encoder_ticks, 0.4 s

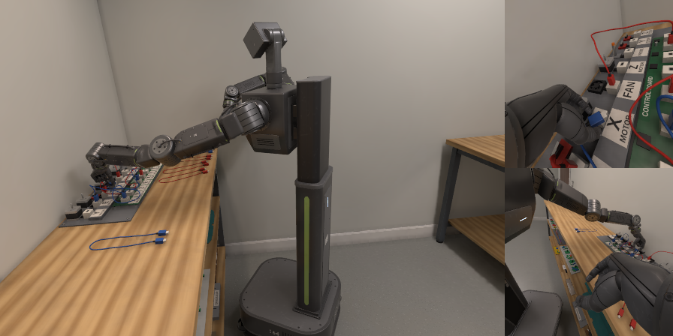R joints -55 118 54 126 142 -51 -24, 331 -121 196, -45 14 -88, 29 96 0, 17, tips 12 19 105, 13 60 105, 5 36 63, -8 33 56, -18 32 50. L joints 65 27 -32 32 69 -61 -18, 708 319 44, -5 -30 -95, -99 15 0, 15, tips 12 -20 104, 13 -59 105, 5 -36 62, -8 -34 56, -18 -33 50. Torso joints 685. Base. Camera -399 1102 526, 43 -83 -36, -90 -44 -6
1421,3393,2662,3487,3663,1472,1770,17,12,19,105,13,60,105,5,36,63,-8,33,56,-18,32,50,2782,2360,1682,2407,2827,1358,1841,15,12,-20,104,13,-59,105,5,-36,62,-8,-34,56,-18,-33,50,685,0,0,2048

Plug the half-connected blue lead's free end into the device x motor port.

1420,3393,2663,3486,3664,1472,1770,16,13,19,105,13,60,105,5,36,63,-8,33,56,-17,32,50,2780,2357,1683,2403,2828,1363,1837,14,12,-21,104,13,-58,105,5,-36,63,-8,-34,56,-18,-33,50,685,0,0,2048
